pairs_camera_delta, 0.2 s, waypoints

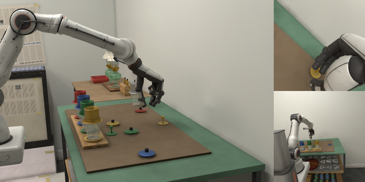R 54 54 1540, 1 98 20, 88 -10 47, 24, tips 21 44 177, 34 89 178, 8 89 178, -14 57 94, -30 56 84. Base. Camera 1270, -3 -98 -21

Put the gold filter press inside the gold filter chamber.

position x=+42 y=+19 z=+5 rotation rx=+0.3 ry=+3.4 rz=-0.4 thumb thumb_x=+0 thumb_y=+0 thumb_z=+0 index index_x=+0 index_y=+0 index_z=+0 middle middle_x=+0 middle_y=+0 middle_z=+0 ring ring_x=+0 ring_y=+0 ring_z=+0 little little_x=+0 little_y=+0 little_z=+0 | base forward=+0 left=+0 turn_left=+0.0
